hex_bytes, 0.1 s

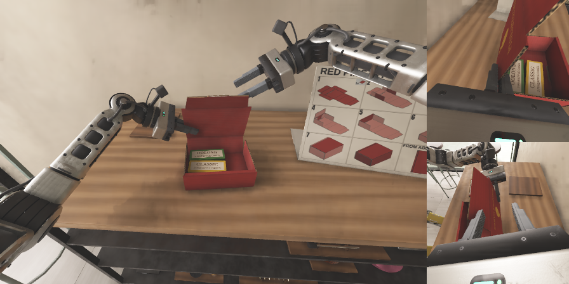R 75 174 444, -86 52 1, -11 -20 97, 55. L -62 307 442, 85 48 20, 11 23 -97, 4. Base. Head 0 39. Camera 1265, 0 63 78, 100 0 0

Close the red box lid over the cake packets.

7797C38587F880280A88D800800800800800800FEF800800800800800
